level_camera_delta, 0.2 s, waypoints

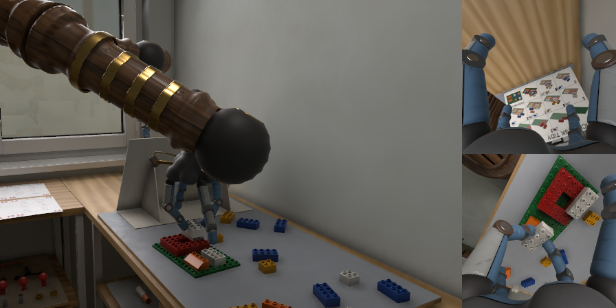R -83 356 1032, 0 100 0, 92 0 40, 25, tips 0 -22 178, 132 0 168, 0 22 177, -133 0 168. L -251 216 1735, 20 97 -14, 59 0 81, 195, tips 0 110 179, 110 0 179, 0 -110 179, -110 0 179. Base. Camera 469, 0 18 98, 100 -2 0

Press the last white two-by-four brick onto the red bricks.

R464507537500483500486t500524484i492500505m500466476r508500505 L499500500500501499500 B500500500
